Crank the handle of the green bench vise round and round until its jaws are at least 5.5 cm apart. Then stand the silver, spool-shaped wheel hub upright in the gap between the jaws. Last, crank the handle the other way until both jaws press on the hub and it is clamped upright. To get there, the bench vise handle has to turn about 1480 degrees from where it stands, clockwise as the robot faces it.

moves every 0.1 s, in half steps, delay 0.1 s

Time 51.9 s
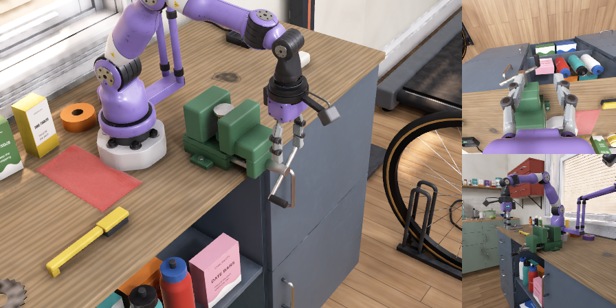C538 R514668470500600500430500428046

hold
hold
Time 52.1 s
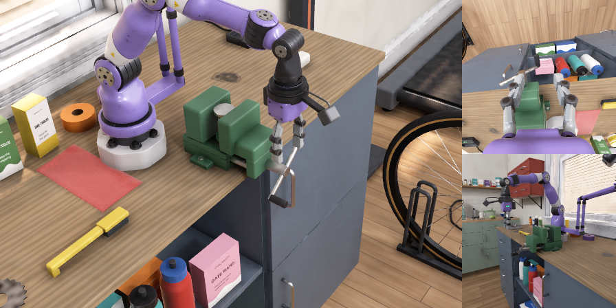C538 R514668470500600500430500428046

done
